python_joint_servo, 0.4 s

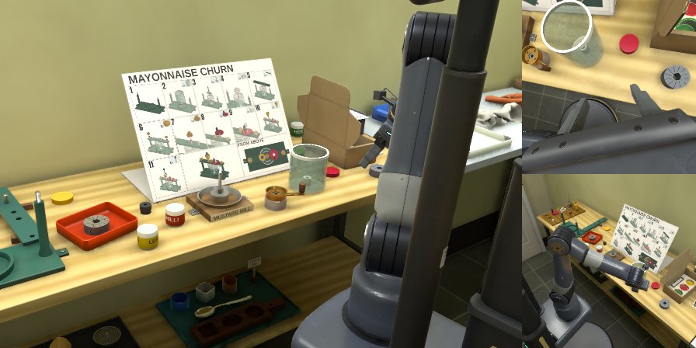R joints 65 18 95 31 66 -92, 326 -318 107, 46 13 -88, 25 -97 -1, 72. Torso joints 411. Camera -327 809 625, 61 -67 -42, -72 -69 5
arm.servo_j([1.127, 0.317, 1.651, 0.538, 1.144, -1.601])
arm.gripper.move(0.072)
torso.move(0.411)

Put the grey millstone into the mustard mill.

arm.servo_j([1.184, 0.566, 1.336, 0.526, 1.223, -1.611])
